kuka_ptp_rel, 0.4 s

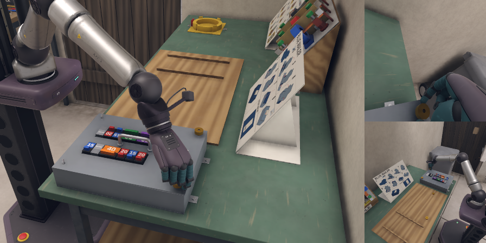R joints 34 52 10 62 -27 32 29, 682 -344 89, 0 1 -100, 76 -65 0, 17, tips 12 25 125, 19 68 126, 7 45 70, -10 41 62, -22 41 56. Torso joints 670. Base. Camera 845 -919 672, -21 80 -56, 96 27 1

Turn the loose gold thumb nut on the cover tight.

PTP_REL {A1 -0.01, A2 0.03, A3 0.00, A4 -0.05, A5 0.00, A6 0.02, A7 0.00}
GRIP(0.0)
SET_thumb({thumb_x 1.5, thumb_y 15.2, thumb_z -1.4})
SET_index({index_x 1.6, index_y -14.7, index_z -2.9})
